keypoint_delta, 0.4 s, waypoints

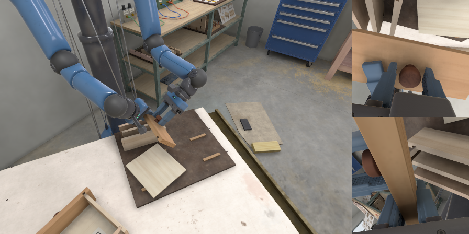R -119 596 620, 34 74 58, -69 62 -39, 22. L -68 584 584, -69 62 -39, 51 2 -86, 42. Base. Camera 1511, 0 70 71, 100 0 0

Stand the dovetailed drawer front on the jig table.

R500499500485514492515487508 L500500500514538538487461462
